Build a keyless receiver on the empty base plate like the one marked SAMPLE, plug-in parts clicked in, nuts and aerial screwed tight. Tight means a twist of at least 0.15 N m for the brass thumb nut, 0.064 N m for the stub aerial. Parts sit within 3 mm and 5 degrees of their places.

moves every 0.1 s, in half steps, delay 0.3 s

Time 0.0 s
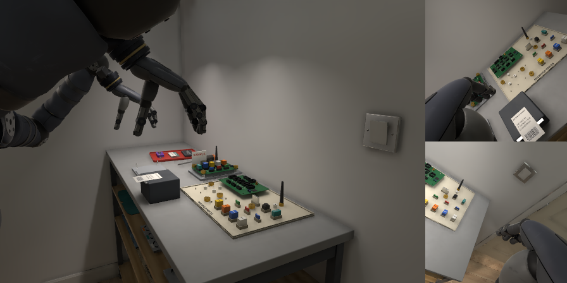C512 R475525386500600500595500530096t515488623i521606624m504606625r487607622l472604602e479482302 L434539482500600500405500469096t515512623i521394624m504394625r487393622l472396602e352544478

hold
R500496500 L500496500
R500486500e500486500 L500486500e500486500
R498472499e500470500 L500472500e500472500
R498460499e500460500 L498460499e500460500
R498450499e498456499 L498450499e500452503
R500450500e498458499 L500450500e500452503
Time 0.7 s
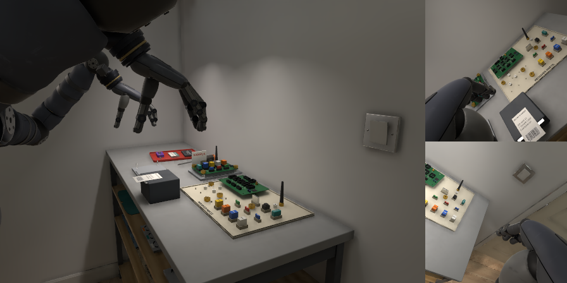C512 R475521386500600500595500530096t515488623i521606624m504606625r487607622l472604602e479479302 L434535482500600500405500469096t515512623i521394624m504394625r487393622l472396602e352540478

R500458500e500462500 L501458498e502458501
R500464500e502464501 L501464498e500464500
R500464500e500462500 L500464500e500464500
R500462500e500462500 L500462500e500462500
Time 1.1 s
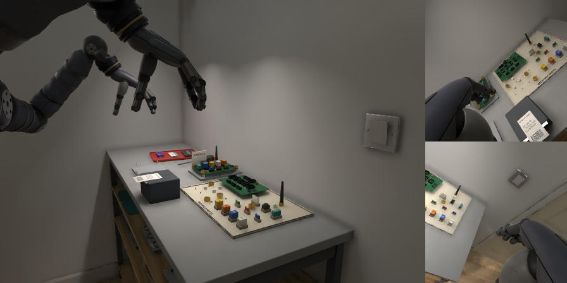C512 R475512386500600500595500530096t515488623i521606624m504606625r487607622l472604602e478471302 L434526482500600500405500469096t515512623i521394624m504394625r487393622l472396602e352532478

R501460498e500462500 L498460499e500460500
R501462498e500462500 L498462499e500462500
R500466500e500462500 L501464498e500464500
R500464500e500462500 L501462498e500462500
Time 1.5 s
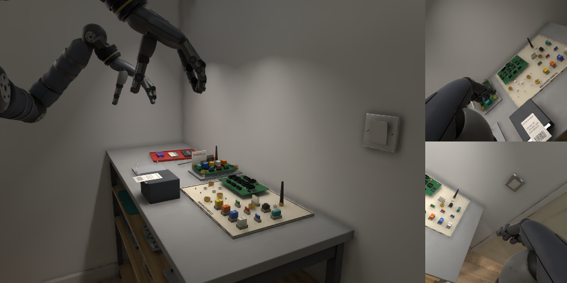C512 R475504386500600500595500530096t515488623i521606624m504606625r487607622l472604602e478463302 L434517482500600500405500469096t515512623i521394624m504394625r487393622l472396602e352524478

R500462500e500462500 L500464500e500464500
R498464499e503464500 L500466500e498466499
R498474499e504466501 L500474500e500474497
R500488500e503480500 L498486499e500486497
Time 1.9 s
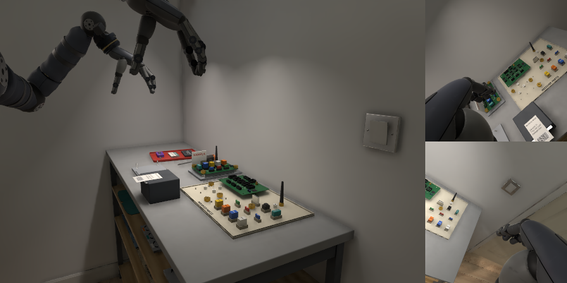C512 R475495386500600500595500530096t515488623i521606624m504606625r487607622l472604602e478455302 L434509482500600500405500469096t515512623i521394624m504394625r487393622l472396602e352515478

hold
hold
hold
hold
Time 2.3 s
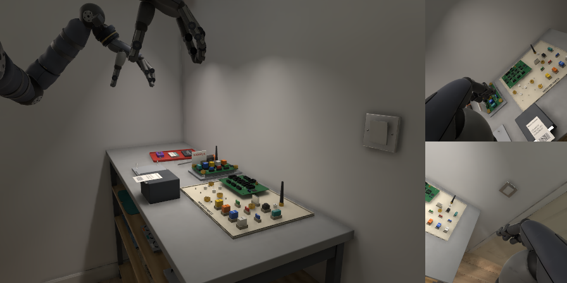C512 R475491386500600500595500530096t515488623i521606624m504606625r487607622l472604602e479448302 L434505482500600500405500469096t515512623i521394624m504394625r487393622l472396602e352510478

L500498500
B500500503
B500500511
B500500522
B500500533
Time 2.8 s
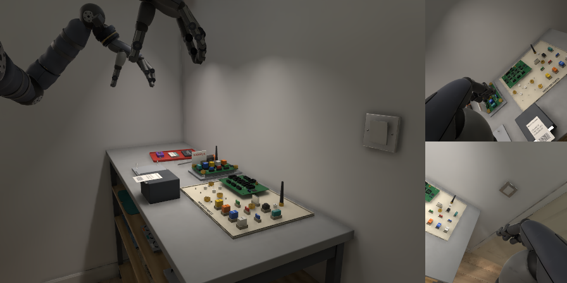C512 R475491386500600500595500530096t515488623i521606624m504606625r487607622l472604602e479448303 L434505482500600500405500469096t515512623i521394624m504394625r487393622l472396602e351510478

L496500502 B500500542
B500500551
R497498500 L497500500 B500500558
L497498500 B500500564
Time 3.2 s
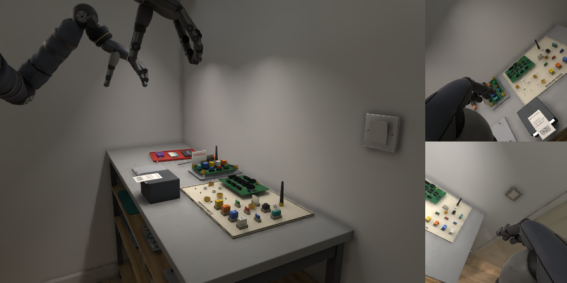C512 R471491394500600500593500538096t515488623i521606624m504606625r487607622l472604602e482448313 L423505486500600500407500462096t515512623i521394624m504394625r487393622l472396602e339510475

R499498502 B500500570
B500500574
L498500499 B500500577
R498500499 L498500499 B500500578
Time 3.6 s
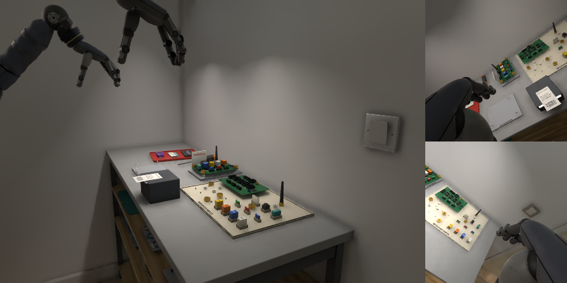C512 R460491411500600500584500554096t515488623i521606624m504606625r487607622l472604602e485448334 L395505493500600500416500446096t515512623i521394624m504394625r487393622l472396602e314510466

B500500579
B500500577
B500500574
B500500570
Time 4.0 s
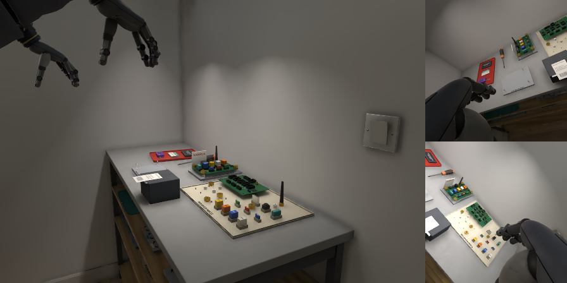C512 R441491430500600500569500572096t515488623i521606624m504606625r487607622l472604602e484448361 L359505494500600500431500428096t515512623i521394624m504394625r487393622l472396602e286510448

B500500565
B500500559
B500500551
B500500543
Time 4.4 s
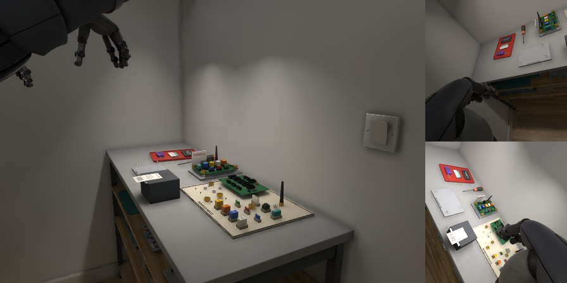C512 R419491442500600500551500586096t515488623i521606624m504606625r487607622l472604602e477448384 L325505486500600500449500414096t515512623i521394624m504394625r487393622l472396602e265510426

R504500498 L503498500 B500500533
L504498501 B500500523
B500500513
L504500501 B502500505
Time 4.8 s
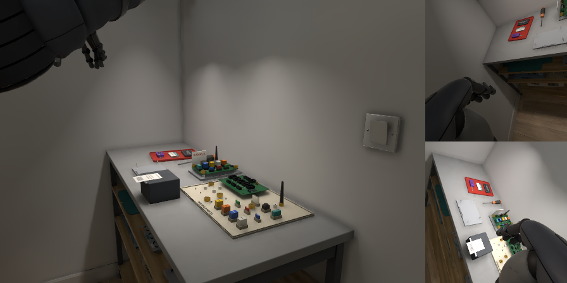C512 R404491448500600500538500593096t515488623i521606624m504606625r487607622l472604602e470448398 L304505477500600500463500407096t515512623i521394624m504394625r487393622l472396602e255510410

R503500500 B511500500
B526500499
B540500500
B550500500
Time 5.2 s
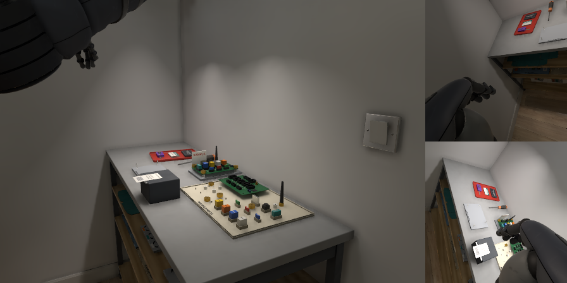C512 R400491449500600500534500594096t515488623i521606624m504606625r487607622l472604602e470448402 L300504475500600500466500406096t515512623i521394624m504394625r487393622l472396602e253510409

B556500500
B558500501
B555500501
B547500501
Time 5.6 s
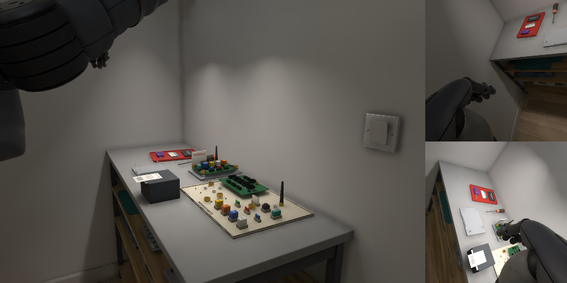C512 R407491467500600500534500594096t515488623i521606624m504606625r487607622l472604602e477448421 L306505493500600500466500406096t515512623i521394624m504394625r487393622l472396602e261510429

B537500501
B523500500
hold
B501500495
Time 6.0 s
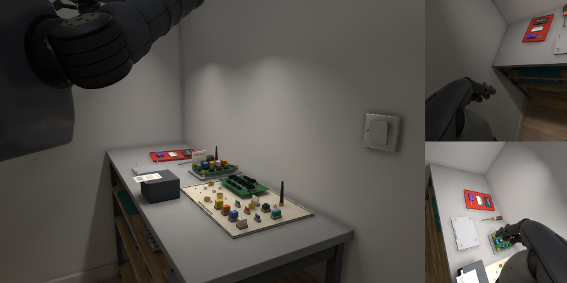C512 R415491489500600500534500594096t515488623i521606624m504606625r487607622l472604602e484448442 L314505515500600500466500406096t515512623i521394624m504394625r487393622l472396602e268509448

B499500487
B499500478
R506502505 L506502505 B500500469
B501500461
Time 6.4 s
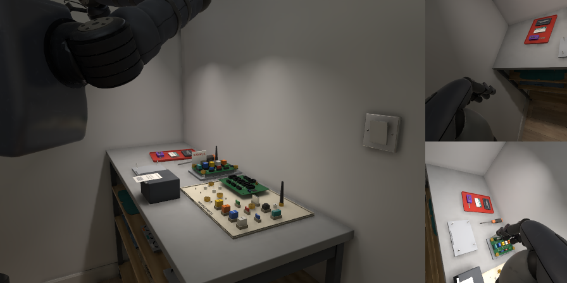C512 R417491492500600500535500594096t515488623i521606624m504606625r487607622l472604602e486448442 L316505519500600500465500406096t515512623i521394624m504394625r487393622l472396602e270509452

L505500504 B500500454
R502498497 B500500448
L499496494 B500500442
R501498496 L502498497 B500500436
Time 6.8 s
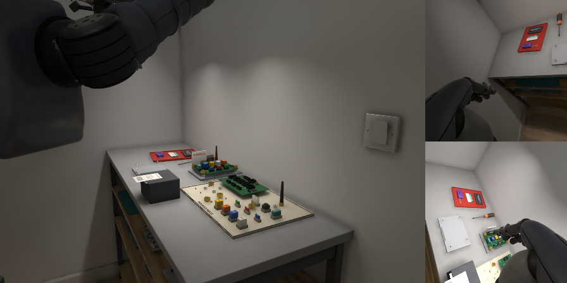C512 R426491489500600500543500590096t515488623i521606624m504606625r487607622l472604602e490448435 L328505525500600500457500410096t515512623i521394624m504394625r487393622l472396602e275510461

B500500431
B500500427
B500500424
B500500421
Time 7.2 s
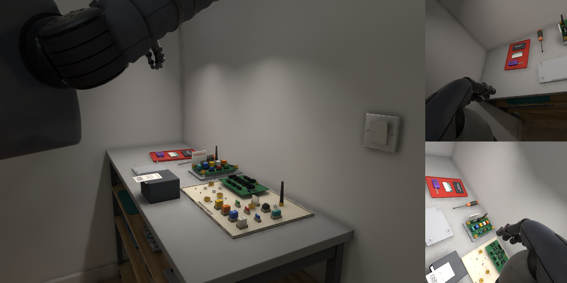C512 R446491479500600500560500580096t515488623i521606624m504606625r487607622l472604602e499448410 L358505534500600500440500420096t515512623i521394624m504394625r487393622l472396602e296509486

L500498497 B500500420
R500500497 B500500419
R501500498 B500500419
B500500420
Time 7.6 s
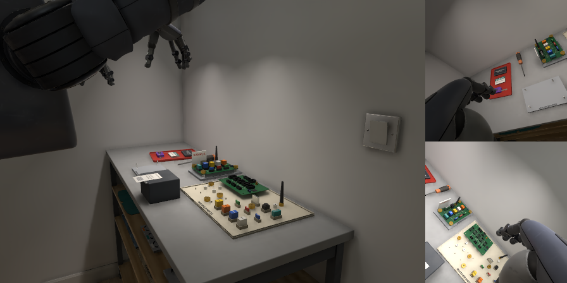C512 R467491463500600500577500563096t515488623i521606624m504606625r487607622l472604602e502448383 L394505538500600500423500436096t515512623i521394624m504394625r487393622l472396602e322509505

B500500423
B500500426
B500500430
B500500435
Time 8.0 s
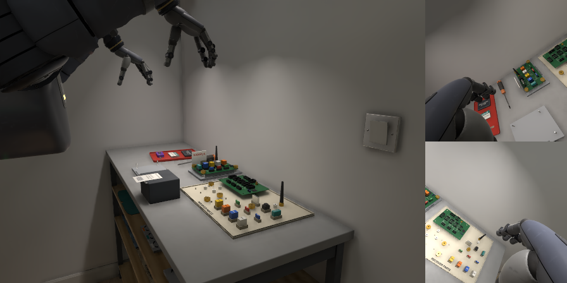C512 R484491442500600500591500543096t515488623i521606624m504606625r487607622l472604602e498448356 L432505532500600500410500457096t515512623i521394624m504394625r487393622l472396602e354509518

B500500440
R499500502 L497500500 B500500446
B500500453
B500500461
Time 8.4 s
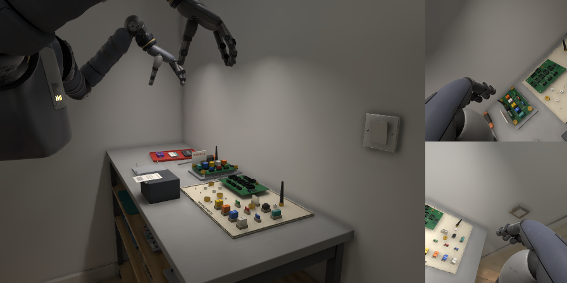C512 R493491423500600500597500525096t515488623i521606624m504606625r487607622l472604602e492448339 L459505521500600500403500475096t515512623i521394624m504394625r487393622l472396602e375509522

B500500468
B500500476
R498500503 L498500503 B500500485
B500500494
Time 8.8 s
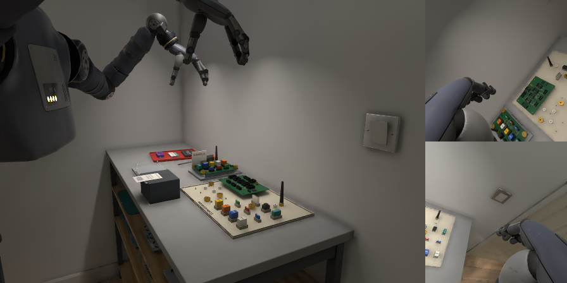C512 R498491406500600500600500509096t515488623i521606624m504606625r487607622l472604602e483448322 L479505508500600500400500491096t515512623i521394624m504394625r487393622l472396602e399509523

hold
hold
hold
hold
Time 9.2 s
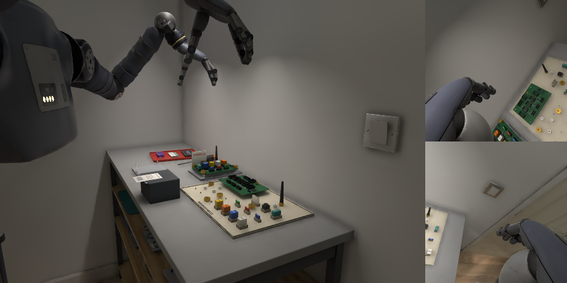C512 R499491402500600500600500505096t515488623i521606624m504606625r487607622l472604602e481448320 L484505505500600500400500495096t515512623i521394624m504394625r487393622l472396602e403509522

hold
Li499500500m500504500
Li498500500m500524497r500516501l500505502
Li496500500m501550480r500543492l502529507
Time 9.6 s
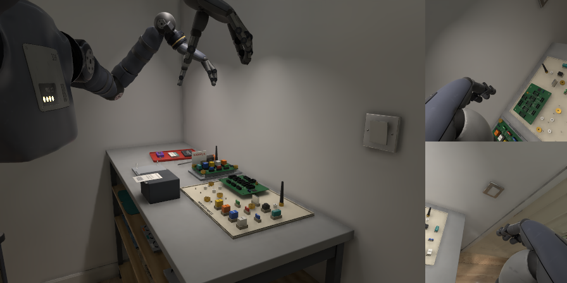C512 R498491402500600500600500505096t515488623i521606624m504606625r487607622l472604602e481448320 L484505505500600500400500495096t515512623i521394624m504394625r487393622l472396602e403509522

Li495500500m502554456r502562465l506558491
Lm502534457r503547448l507558463
Lm501512474l505532455
Ll501507470
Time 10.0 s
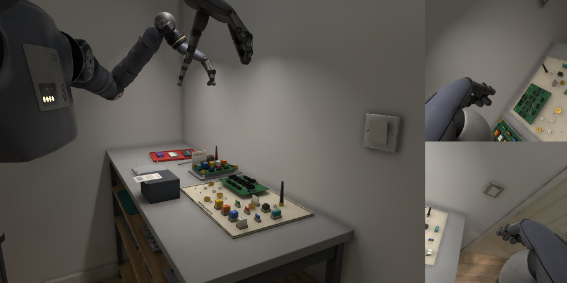C512 R498491402500600500600500505096t515488623i521606624m504606625r487607622l472604602e481448320 L484505505500600500400500495089t515512623i519394624m504422621r487413622l472406606e403509522

Lm500501495l500499487
Lt500498501i500502501r500500495l500500494
R498500486 L504510498t500490501i500511501
R497500468 L510524493t500488501i500512501
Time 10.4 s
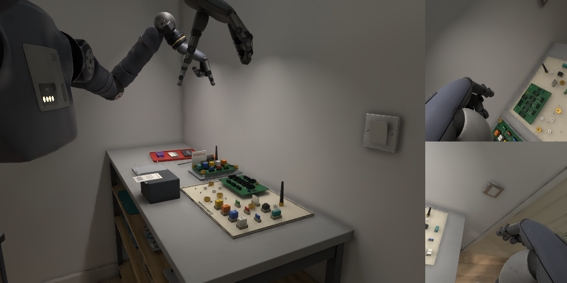C512 R498491402500600500600500505096t515488623i521606624m504606625r487607622l472604602e481448320 L484505505500600500400500495071t515512623i515396624m506456578r490460571l479461565e403509522

R497500445 L513534490t500487501i500512500
R494500425 L512540491i500510500
R494500415 L509550492i500511500
R494500415 L508558493t500497498i500511500
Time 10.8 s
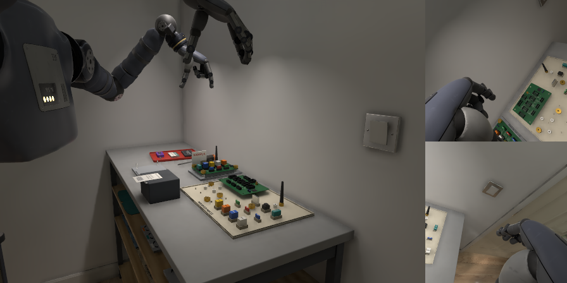C512 R498491399500600500600500505096t515488623i521606624m504606625r487607622l472604602e481449317 L485507505500600500400500495059t515505624i515407626m506456575r490460566l478461559e403511522

R493500417e469514419 L506564495t500492499i500511499
R493498420e463514419 L507564498t500490500i500512500
R493498420 L504564498t500489500i500511500
R493500417 L502564497t500489500i500504500
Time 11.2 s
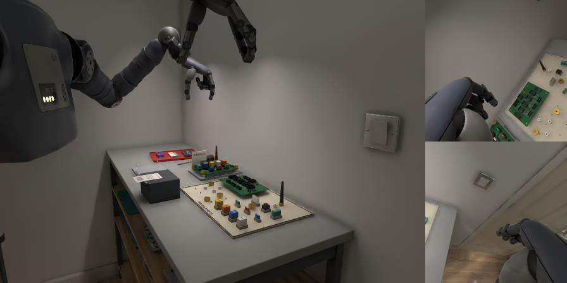C512 R497491382500600500600500505096t515488623i521606624m504606625r487607622l472604602e477452300 L487518503500600500400500495043t515496625i515420626m506456575r490460566l478461559e401517520

R494500415 L504564495t500490500i500504500
R493500417 L504564498t500490500
R493500417 L503564500t500491498i501513497m500500499
R493500420 L501564498t500499500i500501500m500500499
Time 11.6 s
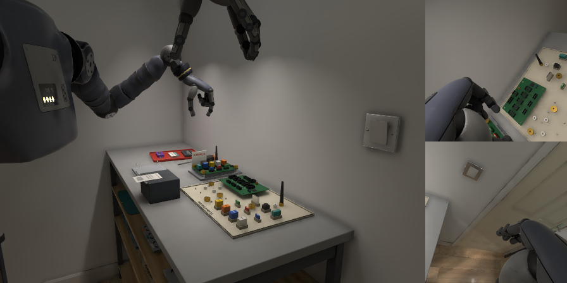C512 R496491361500600500600500505096t515488623i521606624m504606625r487607622l472604602e467459278 L488534503500600500400500495022t515481624i516432625m506456574r490460566l478461559e397529515

R493500420e435532441 L501564498t500493499i500506499
R494500418 L501564498t502478493i503518493m500500498r500499498l501499498
R493498420 L501564498t500501500i500498500m500500501r500499500l501500500
R494500425 L501564498t499506502i498490502r500500501l500500501
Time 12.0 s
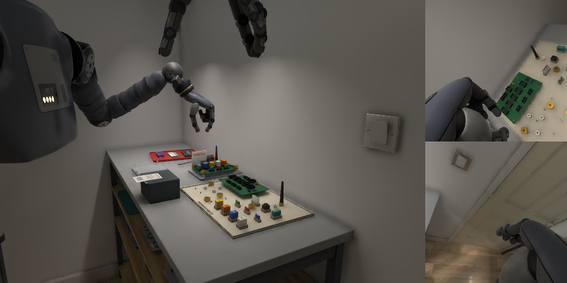C512 R494491343500600500600500505096t515488623i521606624m504606625r487607622l472604602e453466263 L489549502500600500400500495011t515474624i516438625m506456574r490460566l478461559e393535510

R495500444 L502564501e482516484
R498500466 L502564501
R499500484 L502566501t500501500
L502564501
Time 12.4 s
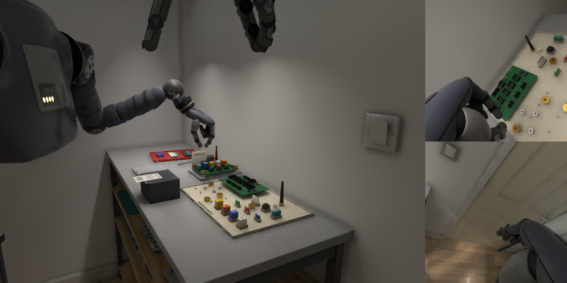C512 R493491328500600500600500505096t515488623i521606624m504606625r487607622l472604602e443473255 L489561502500600500400500495005t515469623i516440624m506456574r490460566l479461559e390539507

L500560500
L498556499
L498548499
L500540500
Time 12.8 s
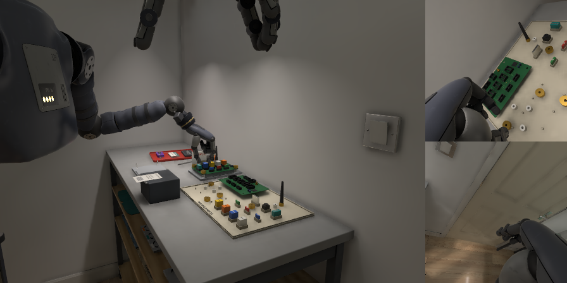C512 R493491323500600500600500505096t515488623i521606624m504606625r487607622l472604602e438475253 L490576502500600500400500495011t515472624i515435625m506456575r490460566l478461560e387543503

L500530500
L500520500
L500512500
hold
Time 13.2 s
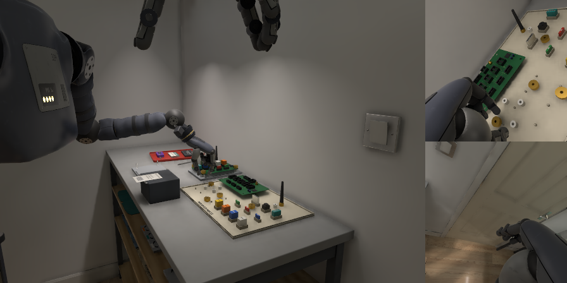C512 R493491323500600500600500505096t515488623i521606624m504606625r487607622l472604602e439475253 L490588502500600500400500495011t515472624i515435625m506456575r490460566l478461560e386547499

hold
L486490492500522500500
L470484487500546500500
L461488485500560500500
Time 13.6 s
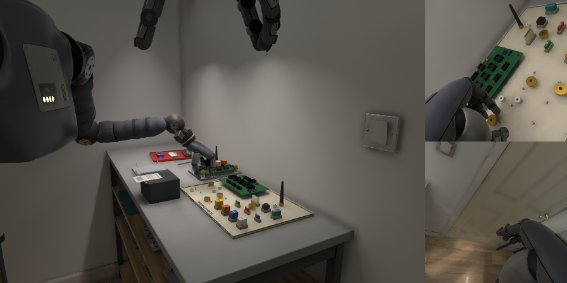C512 R493491323500600500600500505096t515488623i521606624m504606625r487607622l472604602e439475253 L490590502500600500400500495011t515472624i515435625m506456575r490460566l478461560e386547499

L459498484498564499500e484458528
L464508485498560499500e492474517
L470514487500550500500
L482510491500530500500
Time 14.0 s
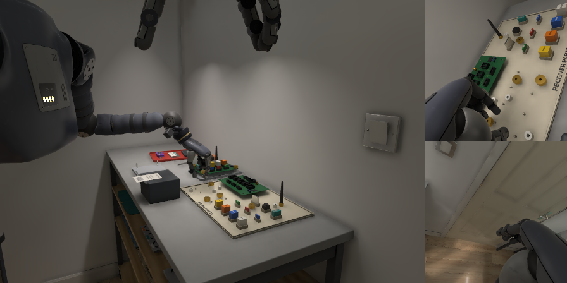C512 R493491323500600500600500505096t515488623i521606624m504606625r487607622l472604602e439475253 L483588499500600500405500530011t515472624i515435625m506456575r490460566l478461560e381537506

hold
hold
hold
L500502500
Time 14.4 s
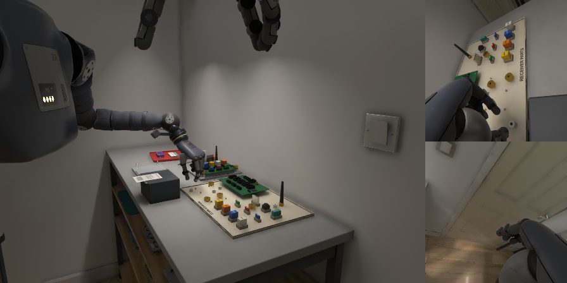C512 R493491323500600500600500505096t515488623i521606624m504606625r487607622l472604602e439475253 L478590497501600500418501557011t515472624i515435625m506456575r490460566l478461560e381535507

L500508500
L500510500
L500510500
L498512499
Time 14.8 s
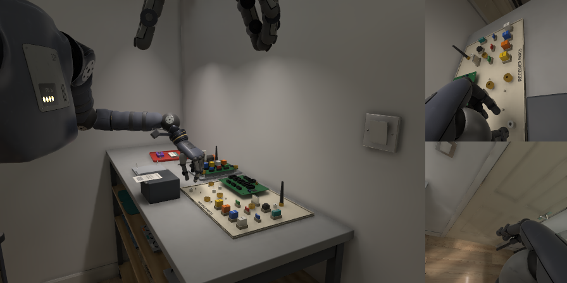C512 R493491323500600500600500505096t515488623i521606624m504606625r487607622l472604602e439475253 L478590497501600500418500557011t515472624i515435625m506456575r490460566l478461560e381535507

L498512499499500502500
L500510500
L500510500
L500512500
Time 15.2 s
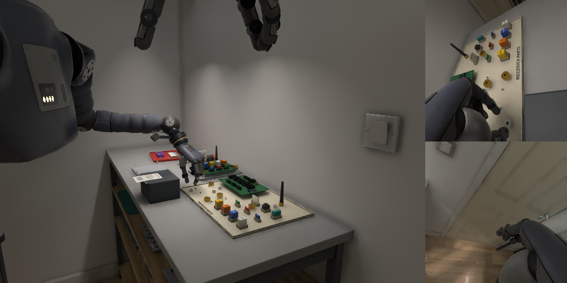C512 R493491323500600500600500505096t515488623i521606624m504606625r487607622l472604602e439475253 L477593497500600499418500557011t515472624i515435625m506456575r490460566l478461560e381536506

L500512500
L500510500
L500510500
L500512500
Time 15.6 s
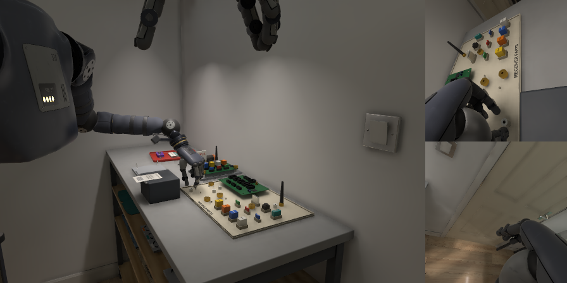C512 R493491323500600500600500505096t515488623i521606624m504606625r487607622l472604602e439475253 L478595497500600499418500557011t515472624i515435625m506456575r490460566l478461560e382537506

L500512500
L500510500
L498510499
L498512499
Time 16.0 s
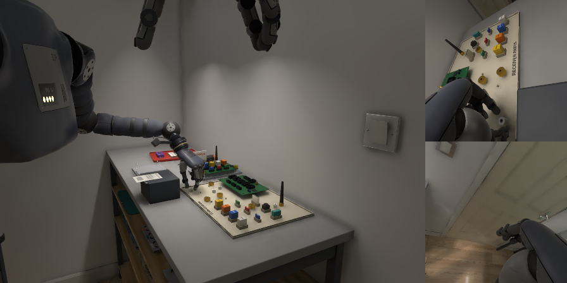C512 R493491323500600500600500505096t515488623i521606624m504606625r487607622l472604602e439475253 L478598497500600499418500557011t515472624i515435625m506456575r490460566l478461560e382538505

L500512500
L500500500
Li500498500
hold
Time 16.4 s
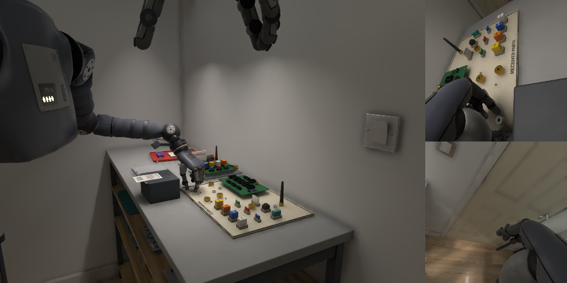C512 R493491322500600500600500505096t515488623i521606624m504606625r487607622l472604602e439475253 L478599497500600500418500557012t515473624i515435625m506456575r490460566l478461560e382539505

Li500499500
hold
hold
L500500500503500500500t500497500i500502500m500500499r500500499
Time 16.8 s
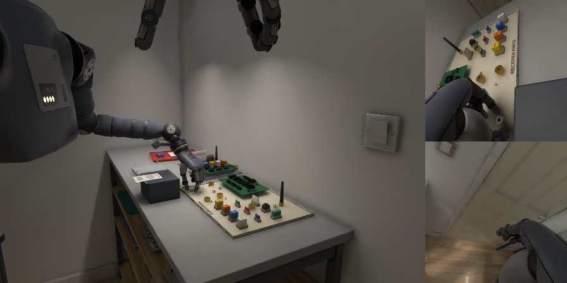C512 R493491323500600500600500505096t515488623i521606624m504606625r487607622l472604602e439475253 L478599497500600499418500557012t515472624i515434625m506456575r490460566l478461560e382539505

Lt501493499i501506499m500500497r500500497l501500498
Lt501490498i501509498
Lt501491498i501508498m500500497r500500497l501499497
Lt500494498m500500497r500500497l501500497
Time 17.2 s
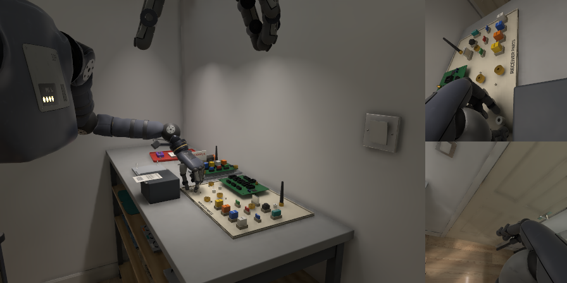C512 R493491323500600500600500505096t515488623i521606624m504606625r487607622l472604602e439475253 L478599497500600501418500557008t515470624i516436625m506456573r490460565l479461559e382538505

Lt500495499i501505499m500500497r500500497
Lm500500497r500500497l500500498
Lt500495499m500500497r500500497l500500498
Lt500494498i500506498m500500497l500500498
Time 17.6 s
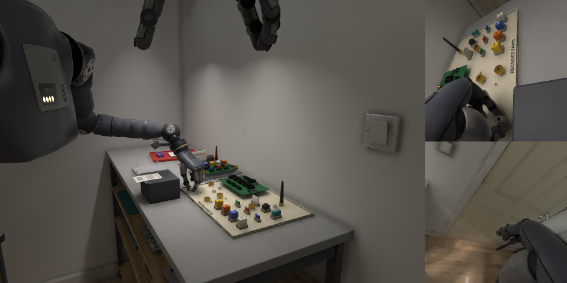C512 R493491323500600500600500505096t515488623i521606624m504606625r487607622l472604602e439475253 L478599497500600501418500557001t516464623i516441624m506456570r490460561l479461556e382538505

Lt501493498m500500497r500499497l500499498
L499496502m500500497l500499498
L498480503m500500497
L493464512500498500500m500499498r499499499l500499499
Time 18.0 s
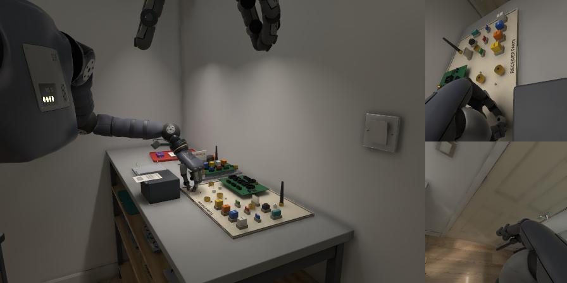C512 R493491323500600500600500505096t515488623i521606624m504606625r487607622l472604602e439475253 L478599497500600501418500557001t515464623i516441624m506456566r491460558l479460553e382538505

L477458540500490500500
L461462568500482500500
L450470585500480500500r500498499l500499499
L448480591500478500500
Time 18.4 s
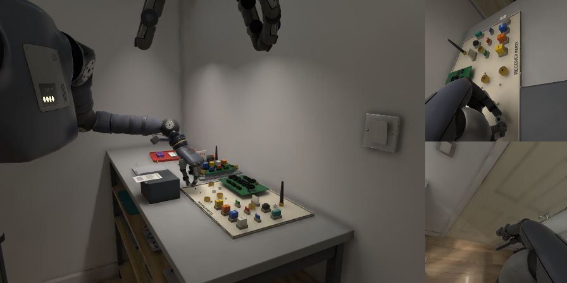C512 R493491323500600500600500505096t515488623i521606624m504606625r487607622l472604602e439475253 L476594499500600501417500555001t516464623i516441624m507455563r490459557l479459552e381536506

L449486594500478500500
L449490594499478502500
L449492594499476502500
L447494593502476501500
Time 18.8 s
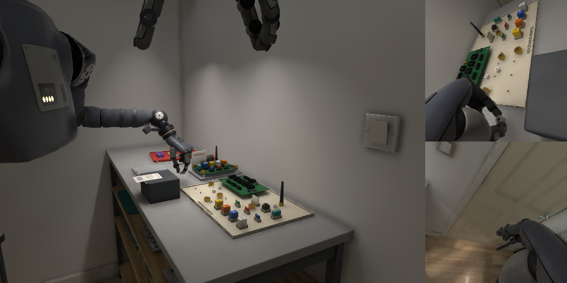C512 R493491323500600500600500505096t515488623i521606624m504606625r487607622l472604602e439475253 L465588518500600501409500541001t516464623i516441624m507455563r490457556l478458551e372533504

L446498595502478501500
L446500595500478500500
L449500594500478500500
L449502594502478501500
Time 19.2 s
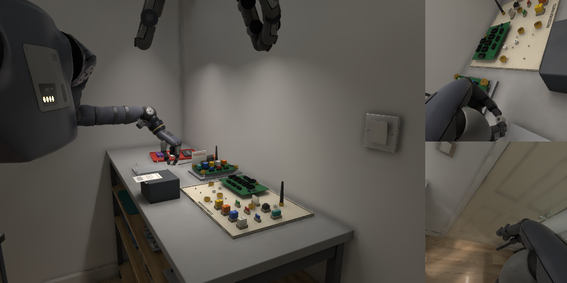C512 R493491323500600500600500505096t515488623i521606624m504606625r487607622l472604602e439475253 L452586541500600500403500523001t516464623i516441624m507455563r490457556l478458551e367532502

L449504594502476501500e512486517
L450508590502478501500
L459514574502482501500
L473518552500488500500
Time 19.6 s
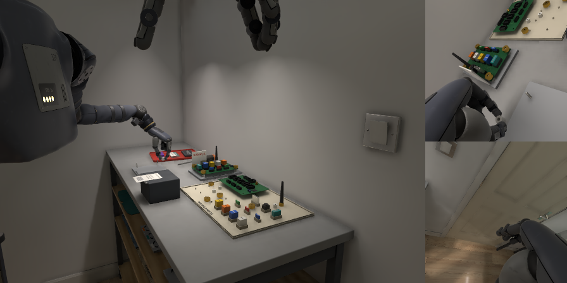C512 R493491323500600500600500505096t515488623i521606624m504606625r487607622l472604602e439475253 L440587562500600499400500505001t516464623i516441624m507455563r490457556l478458551e369530505

L487512528502494501500
L497502508502498501500
L498498499
hold
